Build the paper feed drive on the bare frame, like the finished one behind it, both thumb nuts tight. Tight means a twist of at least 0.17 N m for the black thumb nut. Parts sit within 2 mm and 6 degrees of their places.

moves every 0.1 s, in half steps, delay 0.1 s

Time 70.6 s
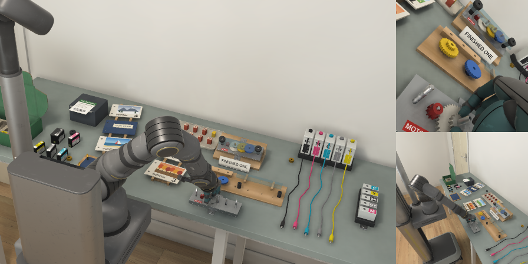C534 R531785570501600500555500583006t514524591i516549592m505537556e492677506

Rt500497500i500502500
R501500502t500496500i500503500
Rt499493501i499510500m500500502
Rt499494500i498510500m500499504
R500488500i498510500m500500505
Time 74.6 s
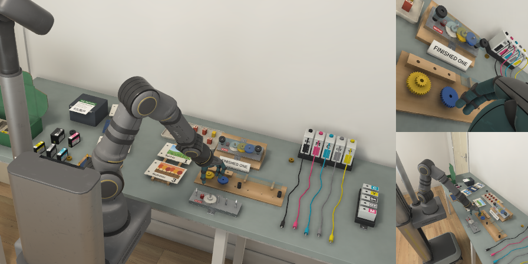C534 R530771584499600500583500556049t513509605i520570606m505571605e472665534

R495502551499538498500t500500499
R492506553500540500500t500502500i500499500m500498500
R492508553500540500500t500499500m500499500
R493510555501540502500
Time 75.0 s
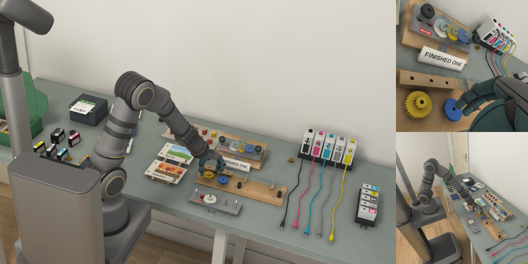C534 R529772594500600500594500535046t513511604i520569606m505569606e470667543

R494512553500540500500
R494520543500534500500
R495526535500526500500
R498522520500516500500
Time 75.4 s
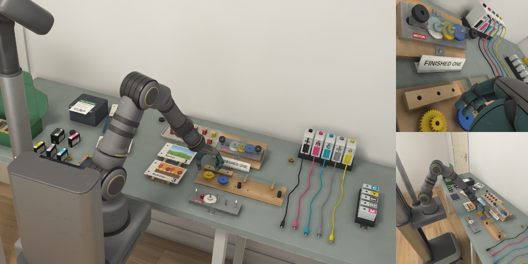C534 R528775602500600500599500514046t513510605i520569606m505569606e473671550

hold
hold
hold
R506516501500502500500
R511532501
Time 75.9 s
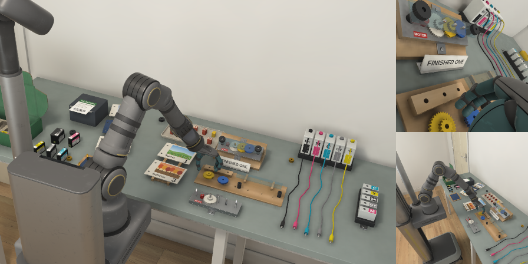C534 R528777603500600500599500510046t513510605i520569606m505569606e474673552

R511540501500502500500
R507536499
R502522499
hold
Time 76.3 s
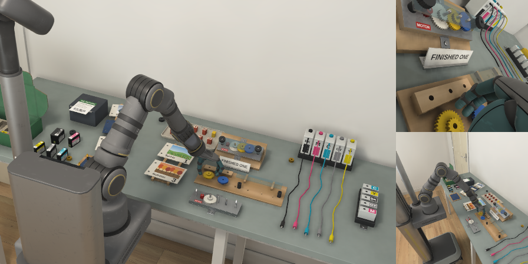C534 R529784603500600500600500509046t513510605i520569606m505569606e476677556

hold
hold
Rt500503500i500497500m500497500
Rt500505500i500495500m500495500
Rm500495500
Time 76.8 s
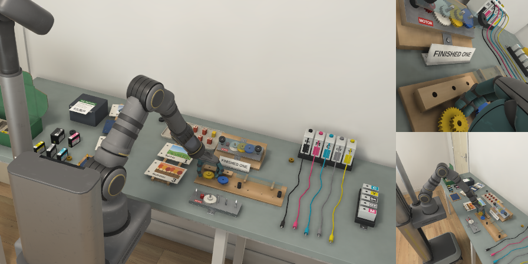C534 R529784603500600500600500509044t513511605i520567606m505568606e476677556

Rt500505500i500495500m500495500
Rt500504500i500494500m500495500
Rt500504500i500494500m500495500
Rt500501500i500499500m500494500
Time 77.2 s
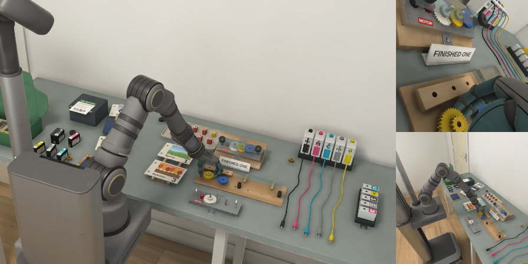C534 R529784603500600500600500509034t513515605i520562606m505561606e476677556

Ri500498500m500499500
Rt500505499i500496499m500498499
Rt501510498i500494498m500497498
Ri500495499
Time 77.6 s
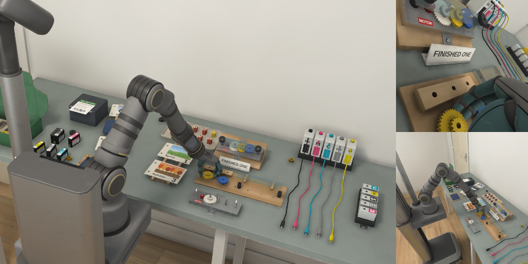C534 R529784603500600500600500509033t513515605i520560606m505560606e476677556

Rm500496499
Rt500509499
Ri499495499
hold
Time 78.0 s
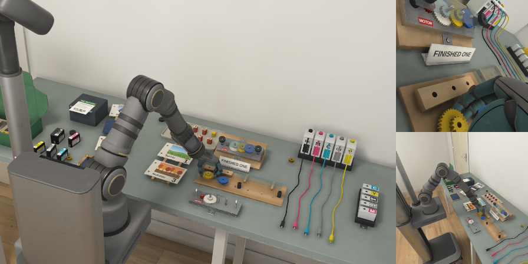C534 R529784603500600500600500509031t513516604i521560605m505560605e476677556

hold
R503484495500496500500t501510498i499495499
R507468487500488500500m500495498
R513462472500476500500
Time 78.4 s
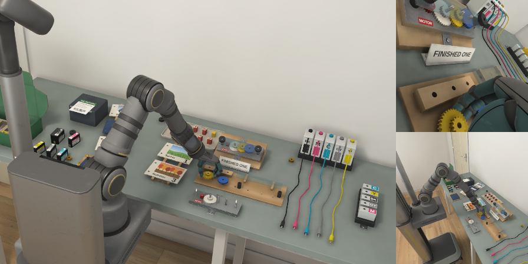C534 R529783602500600500599500511031t513516605i520559605m505560605e475675554

R516466456500466500500t501510498i499494499
R518472449500460500500
R517476448500458500500t501511498
R517480448500458500500t501512498m500495499
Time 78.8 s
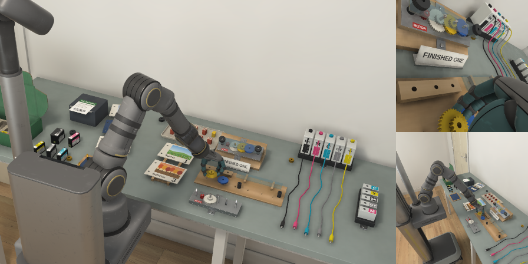C534 R532777595500600500595500531030t513516604i520559605m505559605e473670546

R516484446500458503500
R516486446500458503500
R517486445498458501500
R518484446500458500500
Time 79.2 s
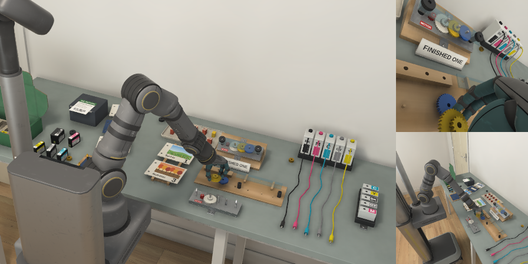C534 R535774586499600500584501555030t513517604i520559605m505560605e477667534

R518482446500458500500
R521482447500458500500
R521482447500458500500
R518488455502464499500
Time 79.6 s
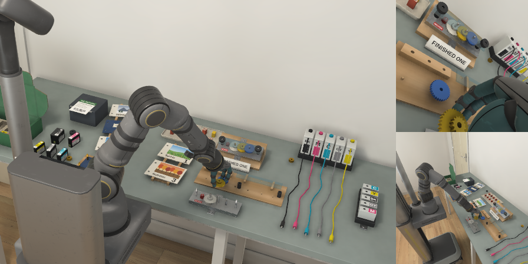C534 R538771576499600499566501575030t513517604i520559605m505560605e482668518

R515496465502472499500
R509502480
hold
hold
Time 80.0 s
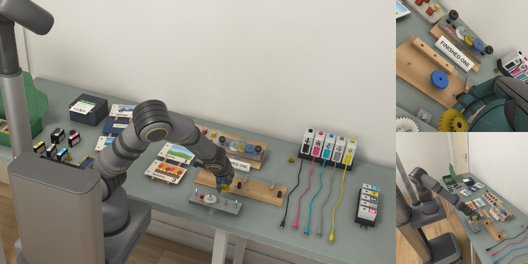C534 R540770570500600500554500584030t513517604i520559605m505560605e484670510

R500500500
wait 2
R497502500
R495506497
R492510496
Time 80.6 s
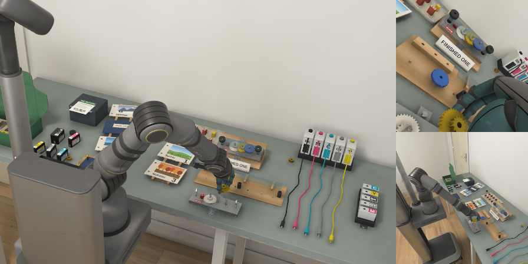C534 R540771570500600500554500584030t513517604i520559605m505560605e484670510

R492510496500498500500
R492510496
R493508495
R492510493
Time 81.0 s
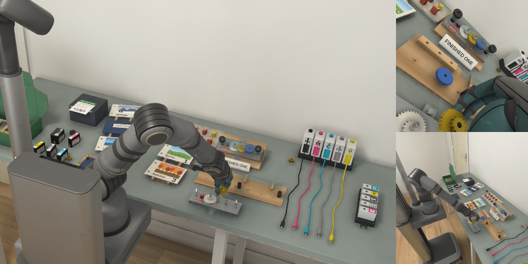C534 R539772569500600500553500585030t513517604i520559605m505560605e485671508

R492510493
R492510496
R493508498
R497506500
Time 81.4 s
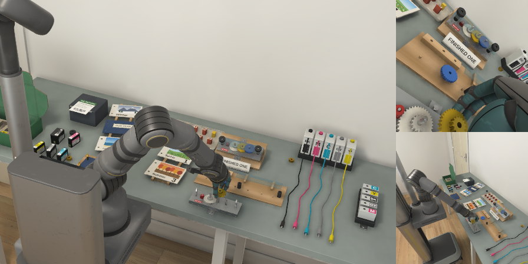C534 R537774568500600500553500585030t513517604i520559605m505560605e485672507

R500504500
R503504500
hold
R501504502
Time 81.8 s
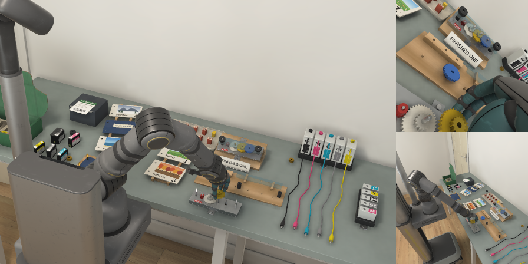C534 R537775568500600500553500585030t513517604i520559605m505560605e486672507

hold
R498504501
hold
R500504500t500511498
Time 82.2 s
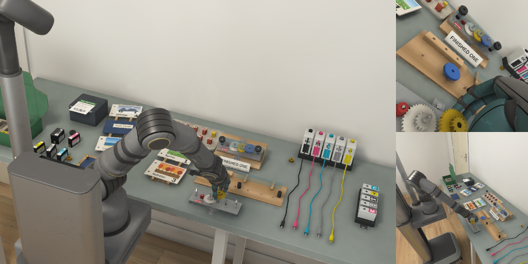C534 R537776568500600500553500585030t513517604i520559605m505560605e486673506

R501506502
R501510502
R501514502
R500514500
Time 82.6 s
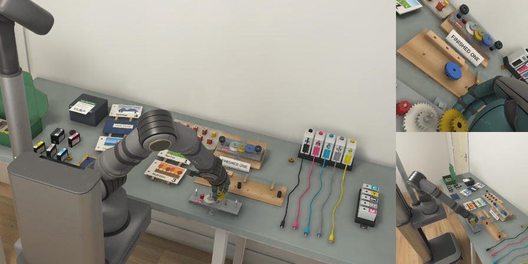C534 R537777568500600500553500585030t513517604i520559605m505560605e488674506

R500514500
R498514501
R500514503
R501514502
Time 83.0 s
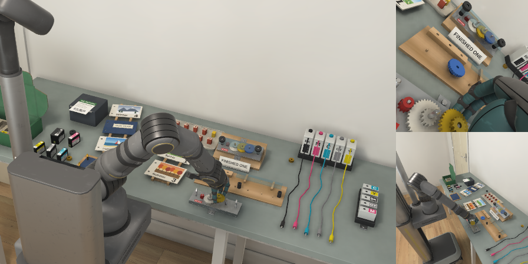C534 R537780568500600500553500585030t513517604i520559605m505560605e490675505

R501512502
R500512500
hold
hold
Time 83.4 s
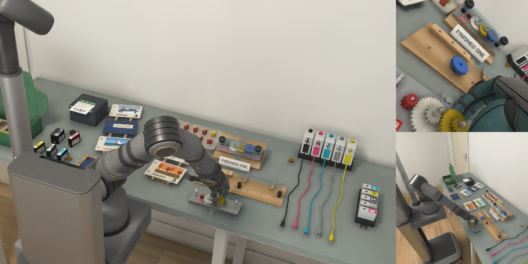C534 R537782568500600500553500585030t513517604i520559605m505560605e491677505

hold
Rt500508499i499496499m500496499
Rt500502500i500499500m500499500
Rt500499500i500501500m500501500
Rt500499500i500501500m500502500
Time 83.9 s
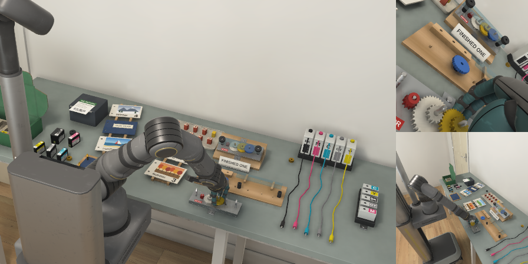C534 R537782568500600500553500585031t513516605i520560606m505560606e491677505

Rt500498500i500502500m500502500
Rt500498500i500502500m500503500
Rt500494500i500508500m500506500
Rt500495500m500506500
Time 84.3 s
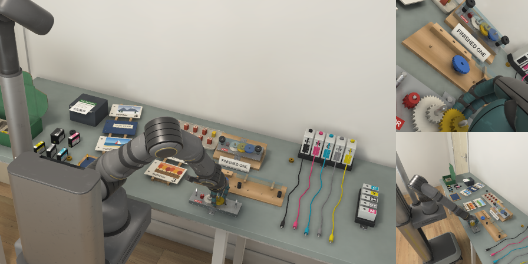C534 R537782568500600500553500585036t513514605i520562606m505563606e491677505

R501498502t500503500i500498500m500498500
R501482502t500507499i499494499m500496499
R501460502t500503500i500499500m500499500
R514440504500508500500t500501500i500499500m500499500
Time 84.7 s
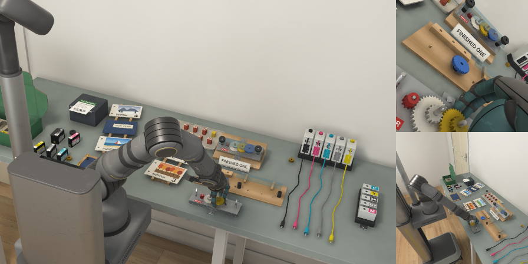C534 R537781568500600500553500585035t513515604i520562605m505563605e489675505

R530432509498520501500t500504500i500498500m500498500
R548442515498532501500t500499500i500499500m500499500
R562460519500540500500t500504499i500497499m500498499
R569478522500544500500t500500501i500499500m500499500
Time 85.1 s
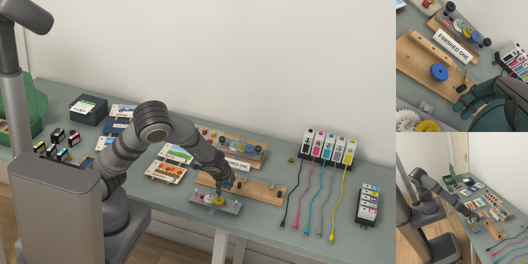C534 R543770569499600499564501577033t513516604i520562605m505562605e483669516

R573490521500546500500t500501500i500499500
R572496522500546500500i500501500
R572500519500546497500
R572504519499546498500
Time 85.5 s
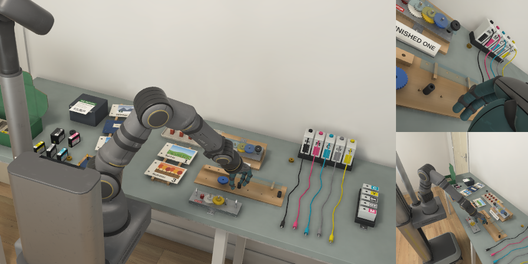C534 R555768573498600500583501556032t513517604i520561605m505562605e484670531

R572506519499546498500
R573508521499546498500
R573508521499546498500
R572510519499546498500
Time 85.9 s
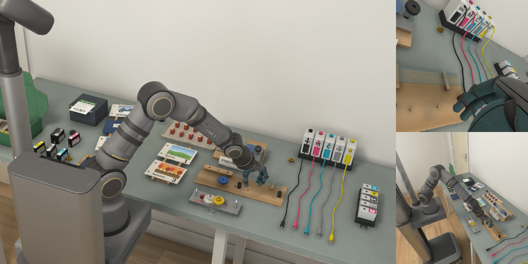C534 R567769576498600501594501534032t513517604i520562605m505561605e484675545

R572512519497546497500
R572514519497546497500
R570518520499546498500
R559524516499538498500
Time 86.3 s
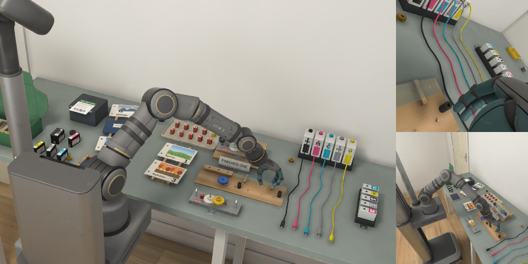C534 R580770579499600501600501506032t513517604i520562605m505561605e486688561

R546530512499530498500
R526526507500518500500
hold
hold
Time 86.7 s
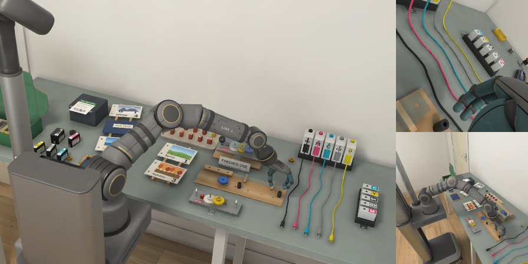C534 R589775582499600500599501485032t513517604i520562605m505561605e490702567

hold
hold
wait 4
R507514497499500498500t500504500i500496500m500496500
R512530496t500505500m500495500
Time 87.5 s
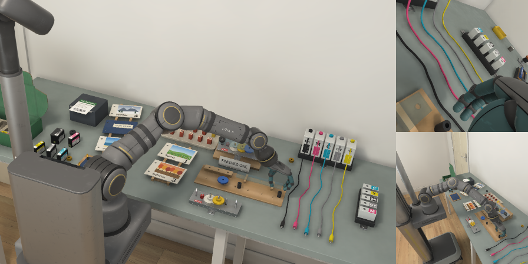C534 R589776582500600500599500485031t513518604i520561605m505561605e491704567

R512538496499500498500i500496500
R509534498t500502500i499500500m500499500
R504522499t500506499i499498500m500497499
Rt500499500i500501500m500499500
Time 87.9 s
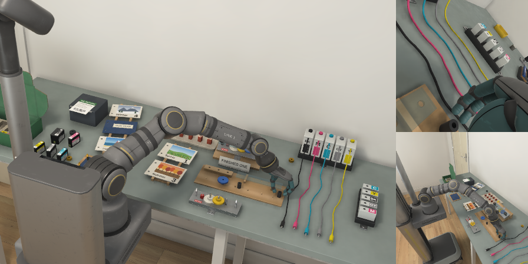C534 R591782581500600500599500485023t513522604i520558605m505557605e493707567

Rt500504499i500498500m500497499
Rt500498500m500501500
hold
Rt500500501m500498501
Rt500503501i500496501m500496501
Ri500496500
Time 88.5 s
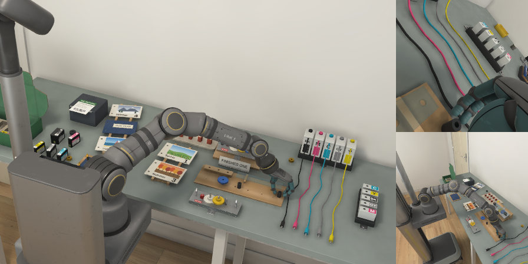C534 R591783581500600500599500485020t513523604i520556605m505555605e493708567

Rt500505500i500495500m500495500
Rt500506500i500494500m500494500
Rm500494500
Rt500505500i500495500m500494500
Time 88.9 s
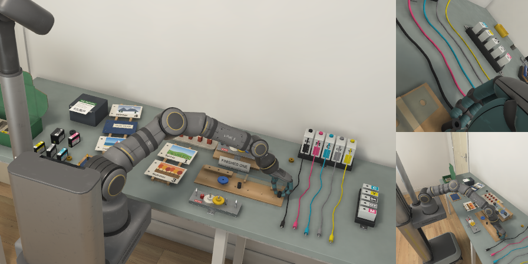C534 R591783581500600500599500485009t513528605i520551606m505549606e493708567

Rt500502499i500498499m500498499
Rt500507498i500497499m500497498
R498500501t501510496i499496498m500496497
hold
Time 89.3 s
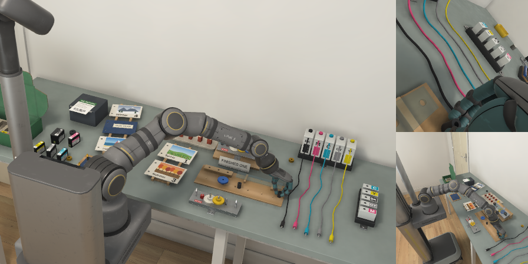C534 R591783581500600500599500485007t513529605i520549606m505547606e493708567

Ri499495498m500495498
hold
hold
R493482495500496500500
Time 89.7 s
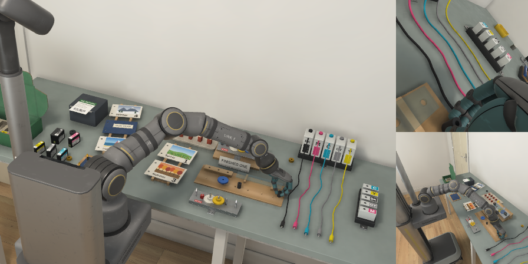C534 R591783582500600500599500485006t513530604i520549605m505547606e493708567

R482466491500490500500
R461454480500478500500
R439454469500468500500
R423458462500460500500
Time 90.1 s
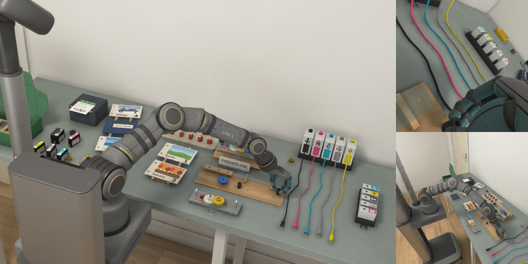C534 R588778580501600500600499490006t513530604i520549605m505547606e491701566

R417462461498458501500
R417466461498456501500
R417468461500456503500
R417468461501456502500
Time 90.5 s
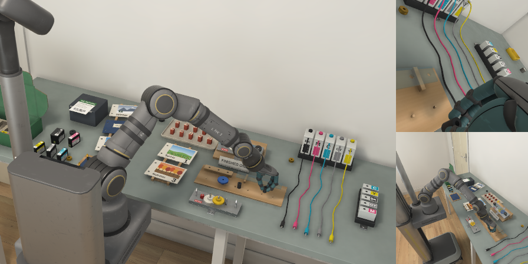C534 R572771572501600500598499519006t513530604i520549605m505547606e484677548

R417472461501456502500
R420480462500456500500
R426490462500458500500
R446508472500468500500
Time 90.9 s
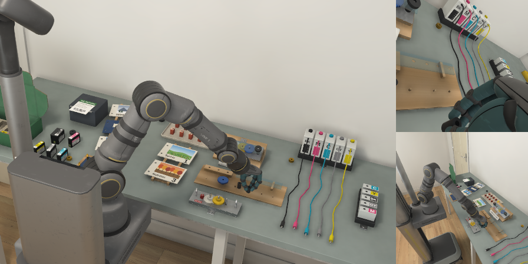C534 R559767566501600500591499542006t513530604i520549605m505547606e481669532

R468522482500480503500
R487522493
R494512499501496502500
hold
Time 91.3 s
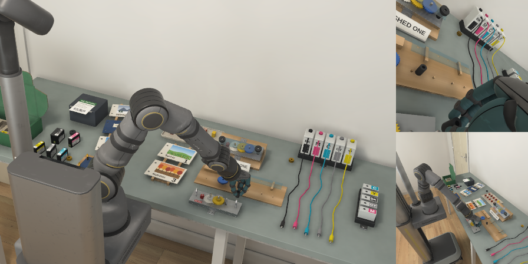C534 R551769562500600500583500555006t513530604i520549605m505547606e481668520

R500500500
hold
hold
R501502502
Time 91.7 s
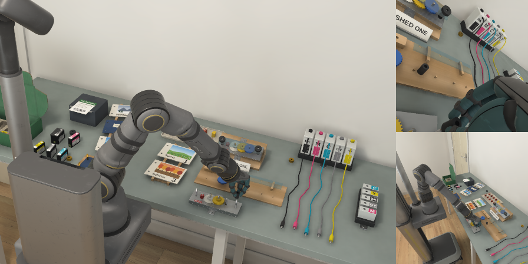C534 R551769562501600500583499556006t513530604i520549605m505547606e482668519

R501506502
R501510502
R500512500
R500510500
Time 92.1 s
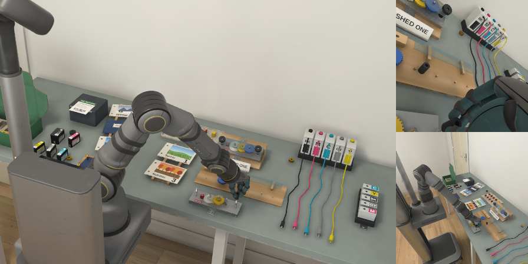C534 R551771562500600500583499555006t513530604i520549605m505547606e483669518

R500508500
R501506502
hold
R501504502
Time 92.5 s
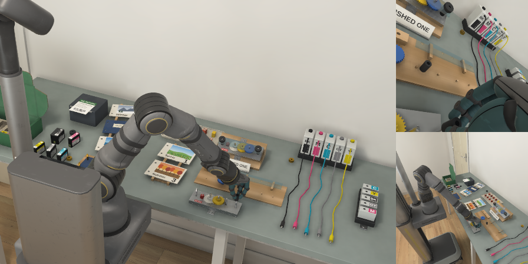C534 R551772562500600500583499556006t513530604i520549605m505547606e484669518

hold
R500504500
hold
R500504500
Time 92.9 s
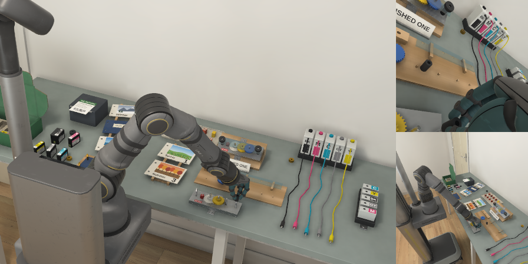C534 R551773562501600500583499556006t513530604i520549605m505547606e484669518

hold
R501506502
R501510502
R500512500
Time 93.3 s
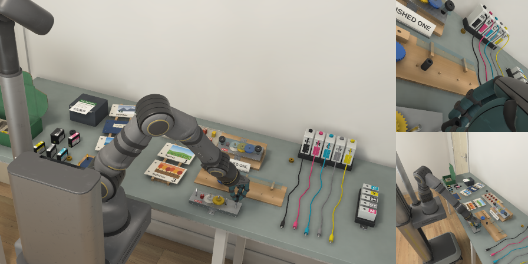C534 R552774562501600500583499556006t513530604i520549605m505547606e485670518

R500514500
R498512501
R500514503
R500514503
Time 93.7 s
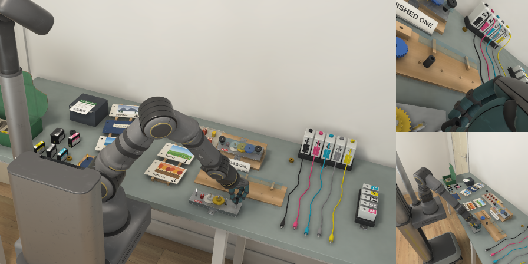C534 R551776562501600500583499555006t513530604i520549605m505547606e487671517

R501514502
R500512500
R500514500
R500514500
